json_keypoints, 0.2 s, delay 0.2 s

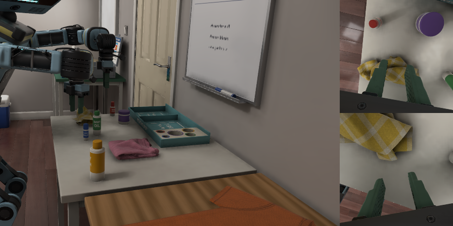R 383 -41 864, -2 0 -100, 69 -73 -1, 39. L 522 72 956, 1 -1 -100, 10 -99 1, 29. Base. Camera 390 -1451 1248, 28 92 -26, 96 -27 7
{"right": {"points": [385.3, -41.1, 983.5, 363.4, -19.4, 863.9, 403.6, -62.0, 863.1]}, "left": {"points": [521.4, 73.0, 1076.5, 524.6, 48.0, 956.6, 519.7, 96.7, 956.3]}, "base": [0.0, 0.0, 0.000]}

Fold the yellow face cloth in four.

{"right": {"points": [392.9, -28.7, 974.9, 364.4, -11.3, 855.4, 417.8, -45.0, 854.4]}, "left": {"points": [521.2, 72.8, 1076.5, 524.5, 47.7, 956.7, 519.6, 96.4, 956.3]}, "base": [0.0, 0.1, 0.000]}
